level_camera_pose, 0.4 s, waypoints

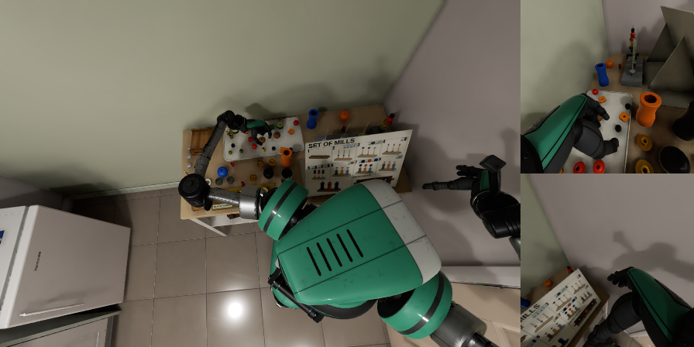R 433 632 217, -32 84 44, 90 13 42, 96, tips 15 -12 123, 21 106 124, 4 106 125, -13 107 122, -28 104 102. L -67 969 547, 29 89 -35, -77 0 -64, 23, tips 15 -20 124, 15 -74 125, 6 -44 74, -10 -40 66, -21 -39 59. Base. Camera 1070, -9 93 36, 100 9 0
R608658304468584544590513542096t500500500i500500500m500500500r500500500l500500500 L483742387529589465423500436023t500500500i500500500m500500500r500500500l500500500 B500500500

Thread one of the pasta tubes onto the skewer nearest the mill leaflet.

L480755385529589464423499436023i500501500m499500500r500499500l499500501
